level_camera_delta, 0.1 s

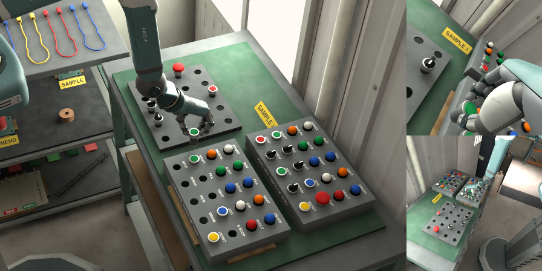R -1 1143 1116, 0 100 0, 97 0 25, 22, tips 15 28 124, 21 65 125, 4 66 125. Camera 1276, 2 72 69, 100 -2 0

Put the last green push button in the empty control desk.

R502500444500512500485t501510497i500493498m500497499
